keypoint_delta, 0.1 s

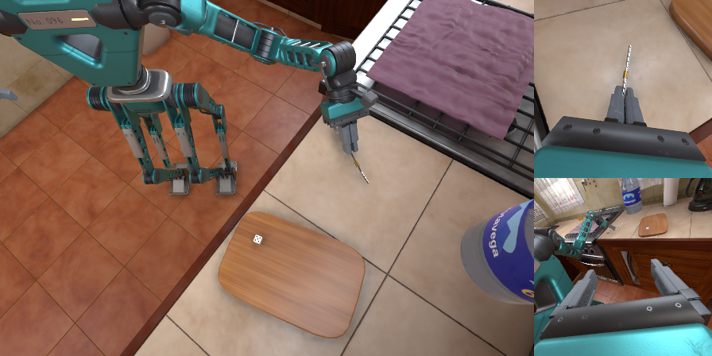R -550 433 317, 94 34 -6, -11 13 -99, 94. L 163 638 340, 21 77 -60, -94 0 -34, 7. Camera 667, -6 92 38, 100 7 0

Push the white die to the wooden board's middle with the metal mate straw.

R500500500 L495479497507500502495500498
